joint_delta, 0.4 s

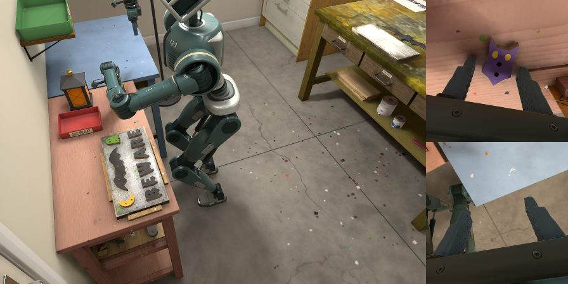R joints 19 127 -18 128 -59 73 -158, 285 -389 227, 0 0 -100, -1 -100 0, 70. L joints 73 6 -89 86 -107 87 -111, 417 -52 17, 0 -1 -100, -20 -98 1, 54. Torso joints 320. Base. Camera 190 1178 1027, -14 -65 -74, -98 20 1

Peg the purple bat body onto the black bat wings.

L499497496498497500502460 B500500500
